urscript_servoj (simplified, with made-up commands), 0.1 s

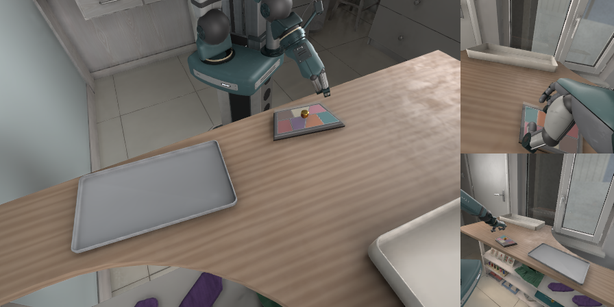R joints -73 -6 135 5 43, 163 450 92, -32 38 -87, 77 64 0, 30, tips 16 16 107, 16 78 107, 6 44 74. Torso joints 491. Base. Camera 735 601 530, -46 -42 -78, -58 81 -9
servoj([-1.2726, -0.1004, 2.3486, 0.0920, 0.7544])
rq_move(175)
set_thumb([0.016, 0.016, 0.107])
set_index([0.016, 0.078, 0.107])
set_middle([0.006, 0.044, 0.074])
set_torso([0.491])
set_base([0.000, 0.000, 0.0000])

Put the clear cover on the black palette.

halt
